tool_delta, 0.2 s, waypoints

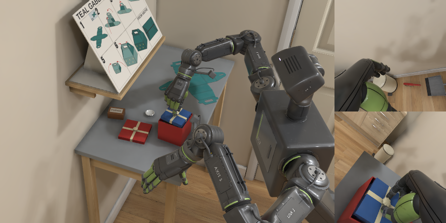R 89 1107 1302, -9 100 -2, -44 -6 -89, 8, tips 16 31 124, 15 62 126, 7 44 65, -10 42 57, -22 42 52. L 41 972 818, 0 100 0, 100 0 10, 96, tips 15 12 123, 21 -106 124, 4 -106 125, -13 -107 122, -28 -104 102. Base. Camera 2086, 3 65 76, 100 -5 0

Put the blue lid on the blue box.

R501499505500500500492t501507498i501493498m500500500r500500500l500500500 L500500500
